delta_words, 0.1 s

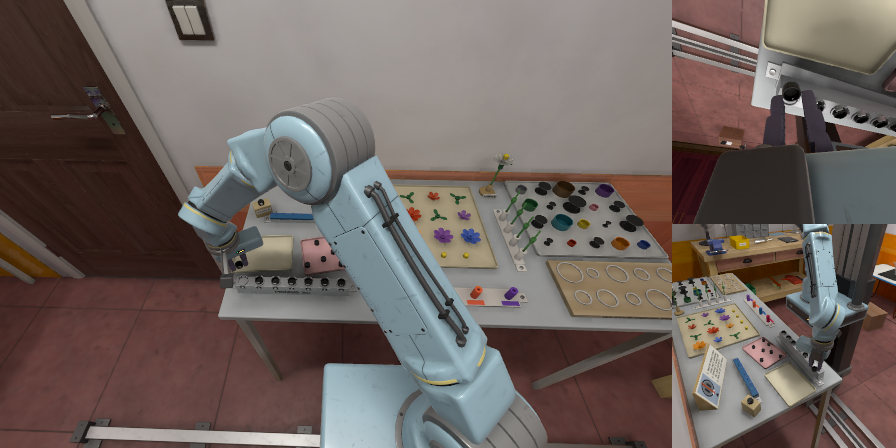R -241 616 377, -1 100 0, 88 0 48, 18. Base. Camera 697, 0 77 63, 100 0 0

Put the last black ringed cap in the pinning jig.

R right 3 down 1 near 17 cw 21 close 1
